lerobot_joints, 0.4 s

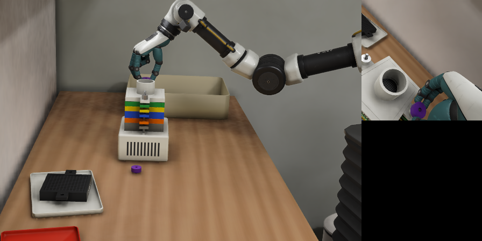R joints 64 28 67 26 -92 -12, 641 -453 205, 0 -1 -100, 100 3 0, 19, tips 14 30 124, 24 65 125, 6 64 125, -10 43 56, -22 42 51. Torso joints 297. Base. Camera 948 1258 623, -23 -93 -30, -97 22 5
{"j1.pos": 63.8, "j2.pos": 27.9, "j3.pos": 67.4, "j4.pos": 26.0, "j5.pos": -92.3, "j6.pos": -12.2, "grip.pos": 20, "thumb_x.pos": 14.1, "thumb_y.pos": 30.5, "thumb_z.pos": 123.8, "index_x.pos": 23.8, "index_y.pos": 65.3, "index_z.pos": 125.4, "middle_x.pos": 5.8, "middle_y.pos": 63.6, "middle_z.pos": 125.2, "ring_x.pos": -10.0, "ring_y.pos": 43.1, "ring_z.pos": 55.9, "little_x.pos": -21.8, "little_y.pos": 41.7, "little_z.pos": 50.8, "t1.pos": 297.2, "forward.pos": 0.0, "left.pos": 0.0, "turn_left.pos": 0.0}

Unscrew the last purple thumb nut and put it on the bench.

{"j1.pos": 64.8, "j2.pos": 29.2, "j3.pos": 65.5, "j4.pos": 31.2, "j5.pos": -92.7, "j6.pos": -18.5, "grip.pos": 32, "thumb_x.pos": 13.7, "thumb_y.pos": 22.9, "thumb_z.pos": 124.1, "index_x.pos": 24.5, "index_y.pos": 72.5, "index_z.pos": 125.6, "middle_x.pos": 5.7, "middle_y.pos": 70.6, "middle_z.pos": 125.6, "ring_x.pos": -10.0, "ring_y.pos": 42.1, "ring_z.pos": 57.8, "little_x.pos": -21.8, "little_y.pos": 40.8, "little_z.pos": 51.8, "t1.pos": 297.2, "forward.pos": 0.2, "left.pos": -0.1, "turn_left.pos": 0.0}
